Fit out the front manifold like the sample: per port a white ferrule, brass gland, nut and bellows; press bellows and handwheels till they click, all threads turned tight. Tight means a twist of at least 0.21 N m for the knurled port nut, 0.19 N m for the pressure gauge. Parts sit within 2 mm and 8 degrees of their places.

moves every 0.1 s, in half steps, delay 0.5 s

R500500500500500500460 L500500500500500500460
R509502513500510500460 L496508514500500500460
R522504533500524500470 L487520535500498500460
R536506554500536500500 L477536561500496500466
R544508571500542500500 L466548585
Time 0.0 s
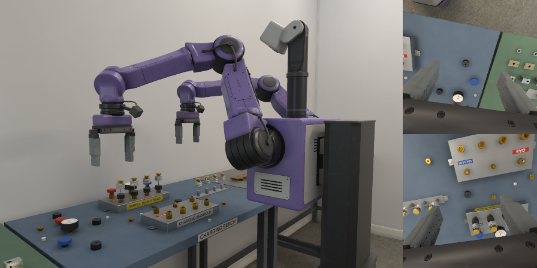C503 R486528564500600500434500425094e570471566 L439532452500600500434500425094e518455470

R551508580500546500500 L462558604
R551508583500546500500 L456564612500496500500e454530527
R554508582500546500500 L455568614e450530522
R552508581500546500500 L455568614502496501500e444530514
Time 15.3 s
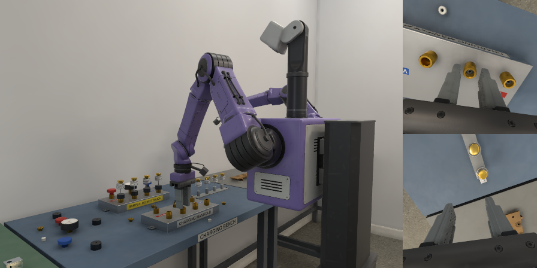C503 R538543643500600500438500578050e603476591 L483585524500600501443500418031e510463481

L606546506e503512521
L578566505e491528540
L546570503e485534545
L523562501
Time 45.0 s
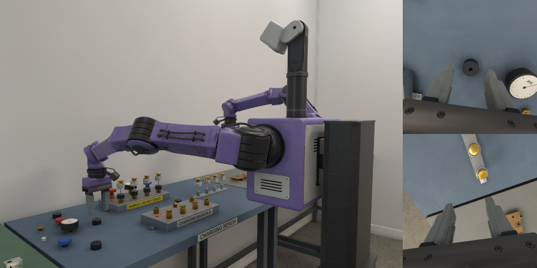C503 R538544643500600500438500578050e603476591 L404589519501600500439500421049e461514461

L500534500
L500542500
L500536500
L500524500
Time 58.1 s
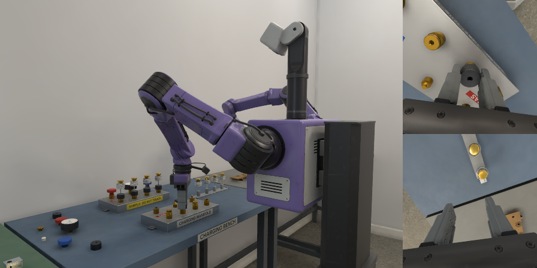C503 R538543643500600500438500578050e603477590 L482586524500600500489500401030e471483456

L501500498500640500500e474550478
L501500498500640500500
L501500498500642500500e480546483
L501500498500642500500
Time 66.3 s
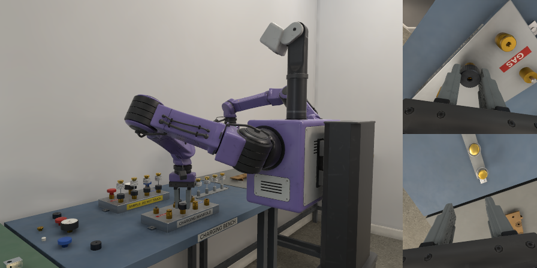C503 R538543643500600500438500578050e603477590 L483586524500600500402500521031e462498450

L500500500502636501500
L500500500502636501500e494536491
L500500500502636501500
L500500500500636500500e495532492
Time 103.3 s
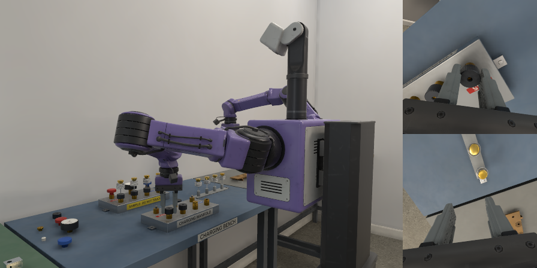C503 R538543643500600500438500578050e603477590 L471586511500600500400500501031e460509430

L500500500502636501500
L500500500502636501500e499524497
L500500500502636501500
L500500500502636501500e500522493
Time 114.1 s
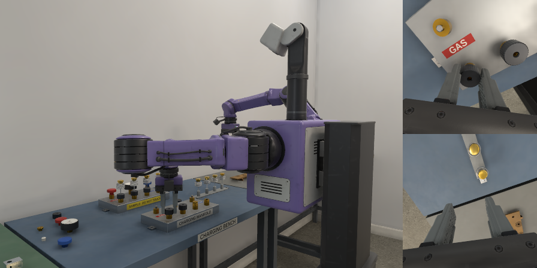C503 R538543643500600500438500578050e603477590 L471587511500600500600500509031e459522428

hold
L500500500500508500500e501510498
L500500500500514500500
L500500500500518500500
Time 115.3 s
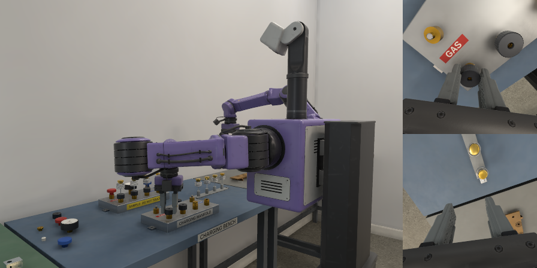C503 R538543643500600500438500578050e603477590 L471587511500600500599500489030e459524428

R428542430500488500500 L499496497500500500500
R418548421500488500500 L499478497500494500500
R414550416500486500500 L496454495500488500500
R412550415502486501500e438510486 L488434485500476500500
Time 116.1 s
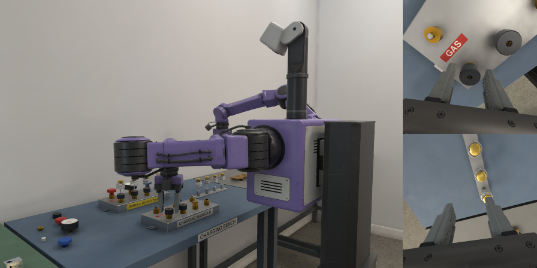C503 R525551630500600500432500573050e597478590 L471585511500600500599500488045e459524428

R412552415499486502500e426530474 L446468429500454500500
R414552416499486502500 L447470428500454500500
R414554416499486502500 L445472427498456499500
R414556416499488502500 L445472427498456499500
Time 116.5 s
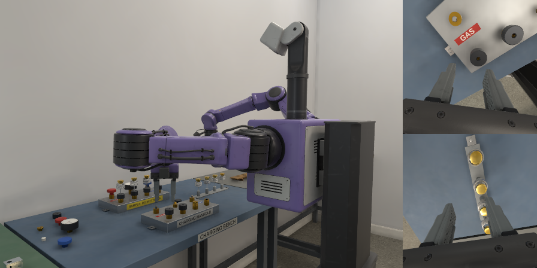C503 R510559617501600500426500567050e586480587 L467574505500600500600500508045e460518423

R414558416502488501500 L445472427498454499500
R418562421502488501500 L445472427500454500500
R425564428502486501500 L445472427500454500500
R441568443499486502500 L445472427500456500500
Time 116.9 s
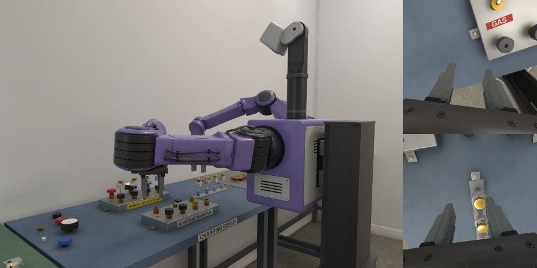C503 R495568603501600500421501562050e573485583 L458568494500600500594500534045e464517411

R460568462499486502500 L445470427500456500500
R479560481499488502500 L447472428497454501500
R491548492501488503500 L447472428497454501500
R497530498 L449476432497454501500
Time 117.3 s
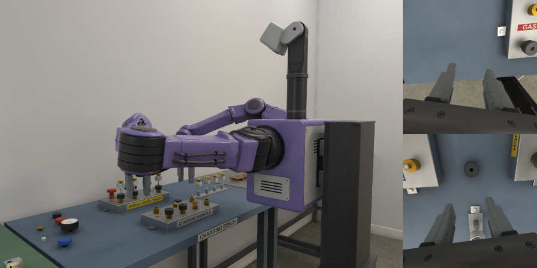C503 R481578589501600500417500556050e560494577 L448563482500600500582500557045e469517402

L453482436500456500500
R500504500500498500500 L463496450500456500500
L477506466500458500500
L488510482500468500500
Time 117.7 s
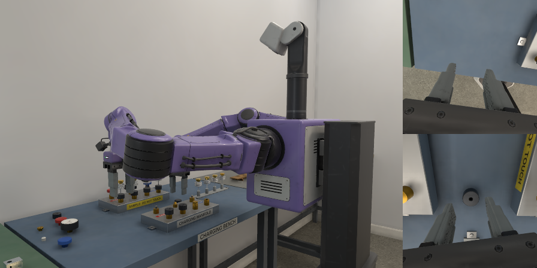C503 R474589583501600500413500549050e552505572 L439559469500600500564500577045e474518395

hold
hold
hold
hold
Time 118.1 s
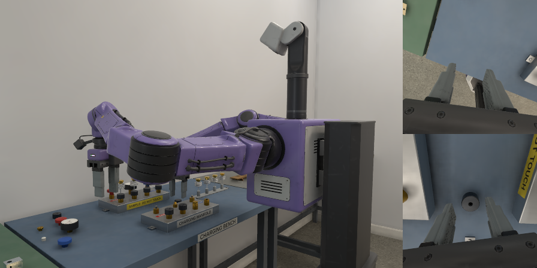C503 R474592583500600500412500547050e552507572 L431556459500600500542499591045e477519392

R501516503
R501534503
R501542503
R499538502
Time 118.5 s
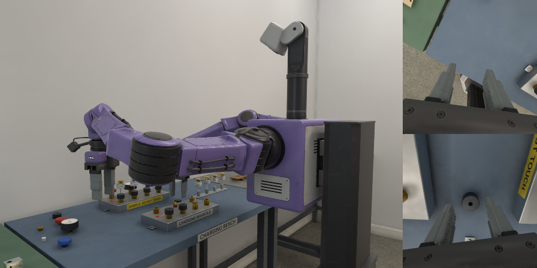C503 R474592583500600500411500546050e552507572 L430557458500600500532499595045e477519391

R499524502
hold
hold
hold
R500500500500500500460
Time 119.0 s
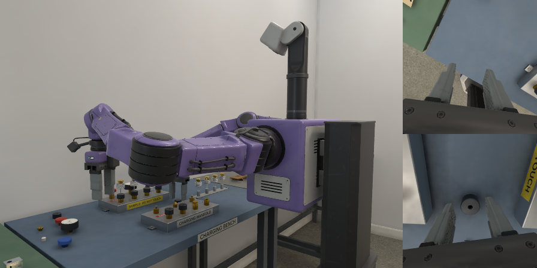C503 R474596583500600500411500547050e551510572 L430557458500600500532500595045e477519391

R500500500500500500460
R500500500500500500460
hold
hold
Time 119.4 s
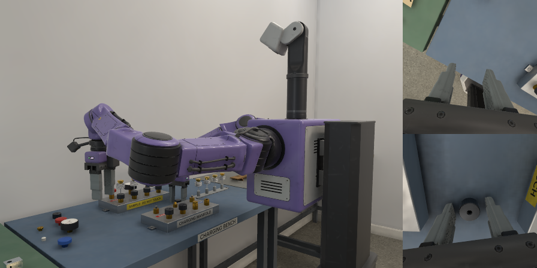C503 R474599583500600500411500546050e550512572 L430557458500600500532499595045e477519391

hold
R502476497500488500500e502478497
R504452493500474500500
R511424479500464500500
R522410459500460500500
R531406437500458500500
R538412422498458499500
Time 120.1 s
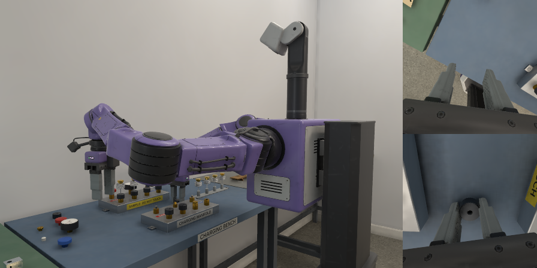C503 R474599583500600500411500546031e551511572 L430557458500600500532500595045e477520391

R545432408499458497500
R550452397499458497500e529430485
R552474389500456500500e522442484
R555486385500456500500e519452481
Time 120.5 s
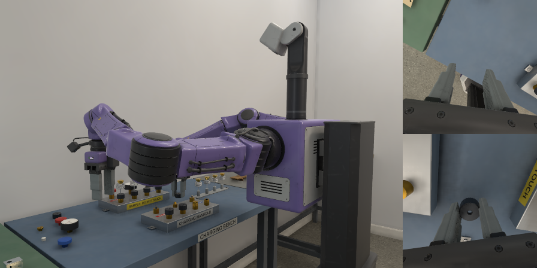C503 R475589580499600500405499531031e553503572 L430557458500600500532499595045e477520391

R555494385498458499500e515462481
R550498392498458499500
R542510408498458499500
R534522429498458499500
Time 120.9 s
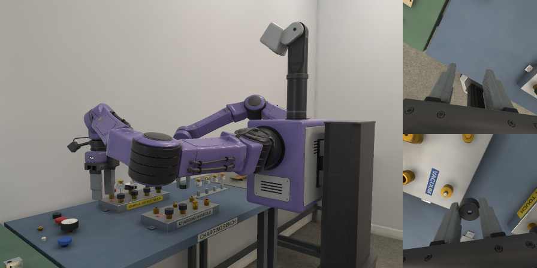C503 R481577566500600500400500507031e559489572 L430557458500600500532499595045e477520391

R521532456500458500500
R511532479500460500500
R504524493500472500500
hold
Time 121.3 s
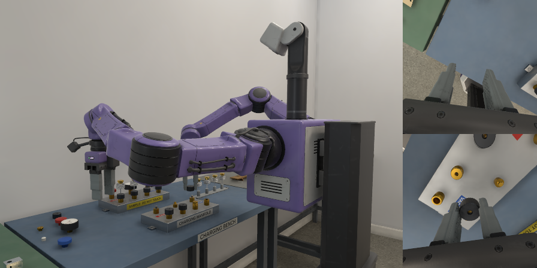C503 R490575547500600500402500482031e562482569 L430557458500600500532500595045e477520391

R501504498500494500500
hold
hold
hold
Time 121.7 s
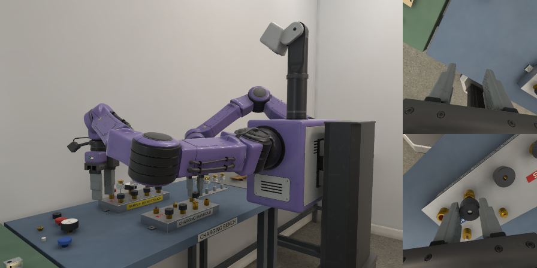C503 R494580537500600500410500456031e560483568 L430557458500600500532499595045e477520391

R501510503
R501520503
R501526503
R499526502
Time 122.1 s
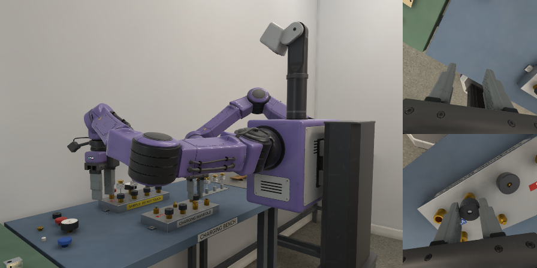C503 R494581537500600500412500452031e560483568 L430557458500600500532499595045e477520391

R500518500
hold
hold
hold
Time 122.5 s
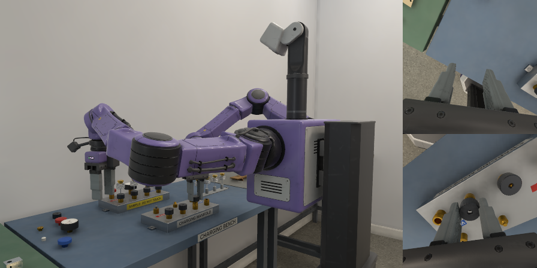C503 R494583537500600500412500452031e559484568 L430557458500600500532499595045e477520391

R500502500500544500500e498492489
R500502500500588500500
R500502500500622500500e497482475
R500502500500634500500
R500502500500636500500
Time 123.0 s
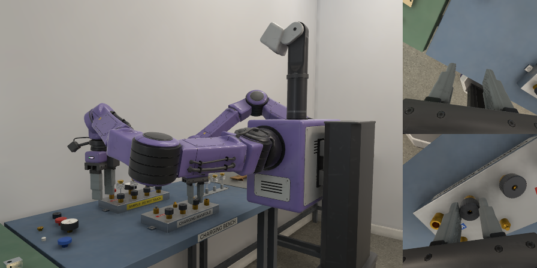C503 R494585537500600500412500452031e558486568 L430557458500600500532500595045e477520391

R500502500500638500500e496482469
R500502500500638500500
R500502500500638500500e497478460
R500502500500638500500
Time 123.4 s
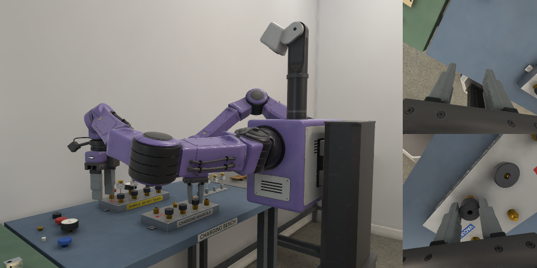C503 R494585537500600500401500489031e558484566 L430557458500600500532500595045e477520391

R500502500500636500500e497488475
R500502500500636500500e498496489
R500502500500638500500
R500502500500638500500e498502499
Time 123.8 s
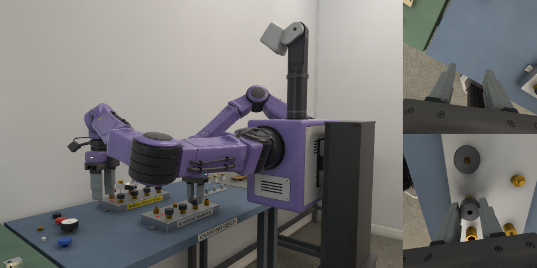C503 R494585537500600500422500563031e558481561 L430557458500600500532500595045e477520391

R500502500500638500500e500504504
R500502500500636500500
R500502500500638500500e499502502
R500502500500638500500
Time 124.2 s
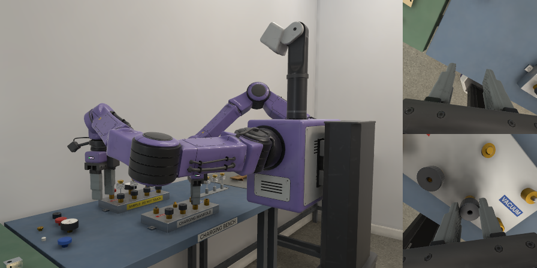C503 R494585537500600500490500599031e557479557 L430557458500600500532500595045e477520391

R500502500500638500500e499502502
R500502500500636500500e500504504
R500502500500636500500
R500502500500638500500e498502499
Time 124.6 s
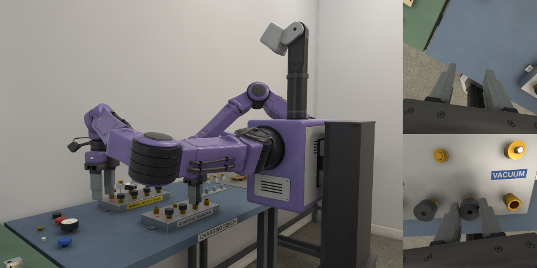C503 R494585537500600500564500577031e557479557 L430557458500600500532499595045e477520391

R500502500500638500500e498500499
R500502500500638500500
R500502500500630500500
R500502500500592500500
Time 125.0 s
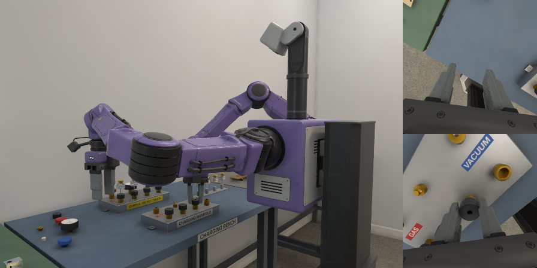C503 R494585537500600500600500508031e557478556 L430557458500600500532499595045e477520391

R500502500500550500500
hold
hold
hold
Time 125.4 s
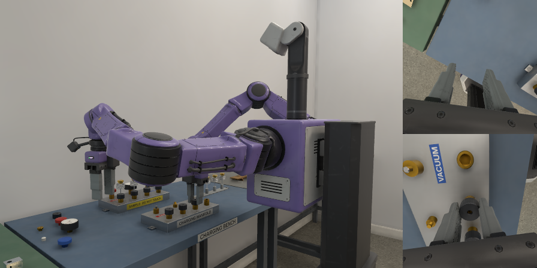C503 R494585537500600500576500435031e557478556 L430557458500600500532499595045e477520391

hold
R500502500500500500513
hold
hold
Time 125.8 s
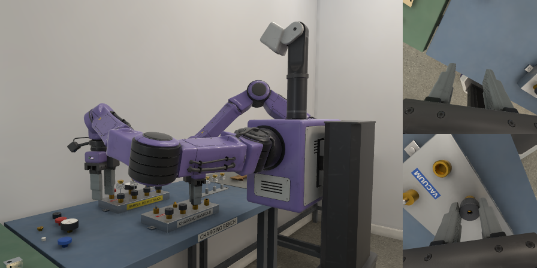C503 R494585537500600500543500410031e557477553 L430557458500600500532500595045e477520391

hold
R502500501500476500500
R502500501500434500500
R500500500500396500500
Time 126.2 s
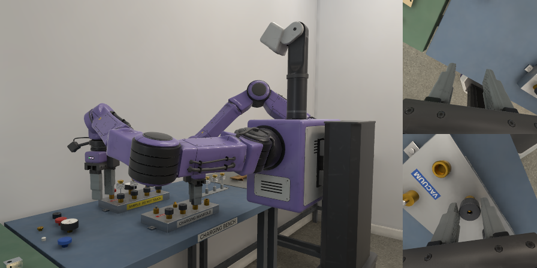C503 R494586537500600500543500410044e557477553 L430557458500600500532499595045e477520391

R500500500500374500500
R500500500500366500500
R500500500500366500500
R500500500500366500500
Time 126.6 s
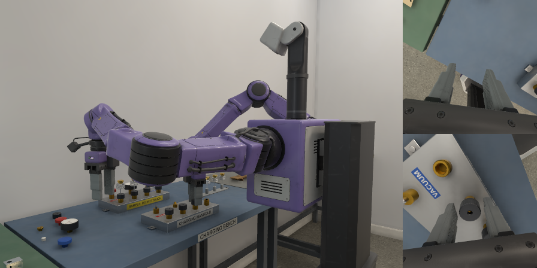C503 R494586537500600500549500413044e557477553 L430557458500600500532499595045e477520391

R500500500500364500500e503518528
R502500501500364500500
R500500500500364500500
R500500500500364500500
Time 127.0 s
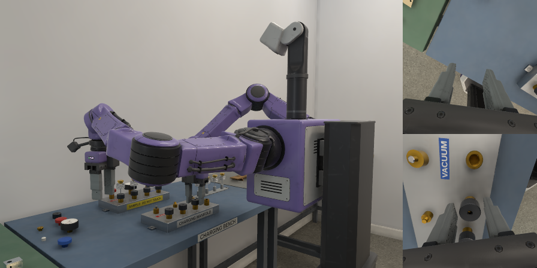C503 R494586537500600500594500466044e557480560 L430557458500600500532499595045e477520391

R500500500500364500500e501514520
R502500501500364500500
R500500500500366500500
R500500500500366500500
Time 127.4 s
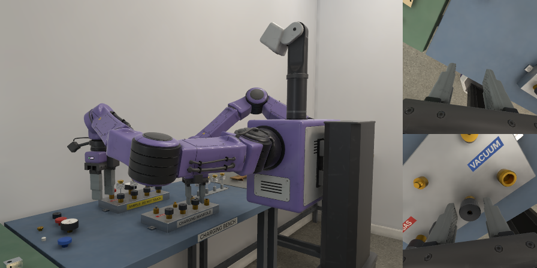C503 R494586537500600500591500542044e558484565 L430557458500600500532499595045e477520391

R500500500500364500500e501514513
R500500500500364500500
R502500501500364500500
R500498500500364500500
